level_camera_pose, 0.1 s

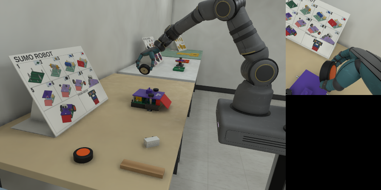R 20 196 1003, -11 91 -39, -95 2 32, 49, tips 13 8 104, 17 69 105, 3 70 105. Base. Camera 378, 2 32 95, 100 -5 0
R505549501489591461405502532049t500500500i500500500m500500500 B500500500

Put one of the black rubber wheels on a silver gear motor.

R507558513482580442405501531034t501523496i500486498m500491498
